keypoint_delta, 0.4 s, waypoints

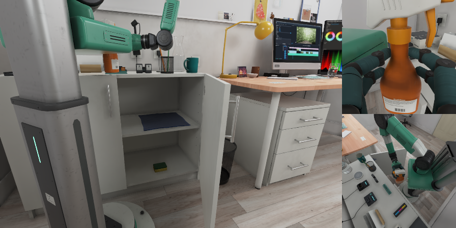R -277 -86 789, -100 6 6, 6 1 100, 22, tips 19 -18 146, 18 20 146, -18 36 146, -18 -32 146. Camera 852, 0 30 96, 100 -1 0

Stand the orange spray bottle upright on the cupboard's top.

R421456564501498504497498476t500517493i499473489m499473493r499527491
